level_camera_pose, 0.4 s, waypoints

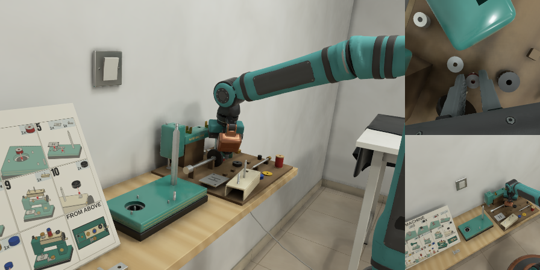R 94 364 1086, -2 98 20, 100 0 9, 20. Base. Camera 405, 2 27 96, 100 -7 0
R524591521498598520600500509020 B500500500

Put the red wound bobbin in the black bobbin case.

R528561514505598520596500472012
